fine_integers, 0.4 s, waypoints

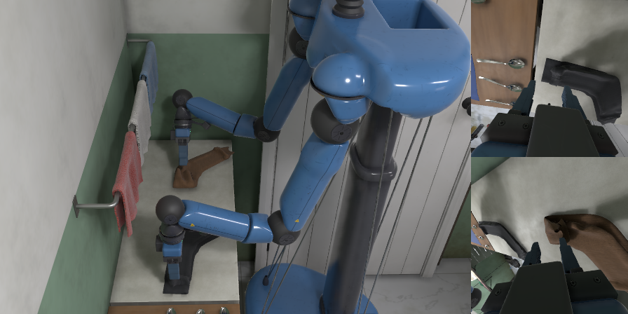R 478 -249 873, 0 48 -88, -1 -88 -48, 40. L 480 248 884, 0 0 -100, 0 -100 0, 55. Base. Camera 364 1187 2014, -4 -79 -62, -100 4 2
47766,-24908,87310,-26390,92,-19,3979,47965,24767,88430,31412,-75,-16,5507,0,0,0

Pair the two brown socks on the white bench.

47737,-22968,85745,-29868,88,-16,5479,47951,24769,88445,31409,-76,-15,5507,7,-10,-2
